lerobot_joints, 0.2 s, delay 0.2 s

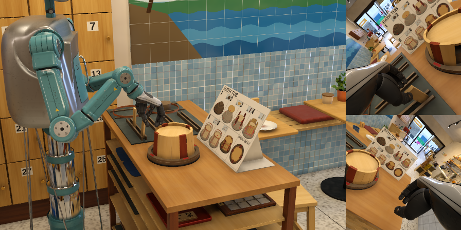R joints 8 25 -1 130 26 -95 11, 404 -264 263, 0 1 -100, 99 14 0, 19, tips 15 30 125, 21 64 126, 4 64 125. L joints 2 19 -21 117 -3 -85 41, 390 215 134, -8 -2 -100, -96 -25 8, 25, tips 15 -27 124, 21 -68 125, 4 -67 125. Torso joints 499. Base. Camera 332 -1879 864, 9 94 -33, 99 -10 -1
{"right_j1.pos": 8.0, "right_j2.pos": 24.7, "right_j3.pos": -1.3, "right_j4.pos": 130.1, "right_j5.pos": 25.6, "right_j6.pos": -95.0, "right_j7.pos": 10.8, "right_grip.pos": 20, "right_thumb_x.pos": 15.3, "right_thumb_y.pos": 29.5, "right_thumb_z.pos": 124.5, "right_index_x.pos": 20.7, "right_index_y.pos": 64.0, "right_index_z.pos": 125.7, "right_middle_x.pos": 4.0, "right_middle_y.pos": 63.9, "right_middle_z.pos": 125.0, "left_j1.pos": 1.8, "left_j2.pos": 19.0, "left_j3.pos": -21.3, "left_j4.pos": 116.9, "left_j5.pos": -3.0, "left_j6.pos": -84.9, "left_j7.pos": 40.6, "left_grip.pos": 26, "left_thumb_x.pos": 15.2, "left_thumb_y.pos": -26.8, "left_thumb_z.pos": 124.4, "left_index_x.pos": 21.1, "left_index_y.pos": -67.7, "left_index_z.pos": 125.1, "left_middle_x.pos": 4.1, "left_middle_y.pos": -66.7, "left_middle_z.pos": 125.3, "t1.pos": 499.2, "forward.pos": 0.0, "left.pos": 0.0, "turn_left.pos": 0.0}

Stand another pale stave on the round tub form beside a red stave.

{"right_j1.pos": 8.0, "right_j2.pos": 24.7, "right_j3.pos": -1.3, "right_j4.pos": 130.1, "right_j5.pos": 25.6, "right_j6.pos": -95.0, "right_j7.pos": 10.8, "right_grip.pos": 20, "right_thumb_x.pos": 15.3, "right_thumb_y.pos": 29.4, "right_thumb_z.pos": 124.5, "right_index_x.pos": 20.7, "right_index_y.pos": 64.1, "right_index_z.pos": 125.7, "right_middle_x.pos": 4.0, "right_middle_y.pos": 64.0, "right_middle_z.pos": 125.0, "left_j1.pos": 1.0, "left_j2.pos": 19.1, "left_j3.pos": -21.6, "left_j4.pos": 114.9, "left_j5.pos": -3.3, "left_j6.pos": -82.0, "left_j7.pos": 40.7, "left_grip.pos": 12, "left_thumb_x.pos": 15.3, "left_thumb_y.pos": -33.8, "left_thumb_z.pos": 124.4, "left_index_x.pos": 21.1, "left_index_y.pos": -61.4, "left_index_z.pos": 125.1, "left_middle_x.pos": 4.1, "left_middle_y.pos": -58.6, "left_middle_z.pos": 125.3, "t1.pos": 499.2, "forward.pos": 0.1, "left.pos": 0.0, "turn_left.pos": 0.0}
